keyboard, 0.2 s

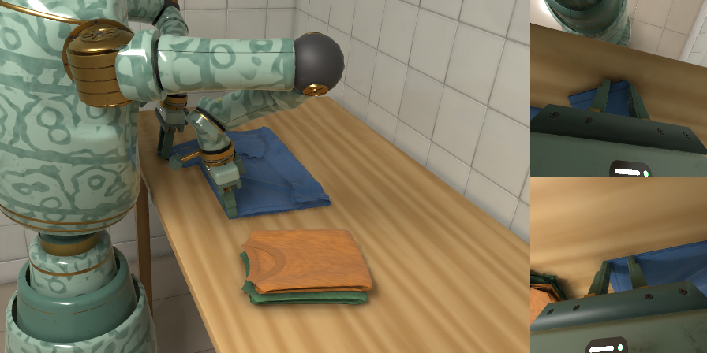R -36 617 1010, 20 98 8, -36 -1 93, 31. L -215 617 1266, -17 98 -6, -37 0 93, 31. Base. Camera 632, 3 47 88, 100 -7 0

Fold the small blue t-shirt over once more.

R> f1 x8 L> f1 x7
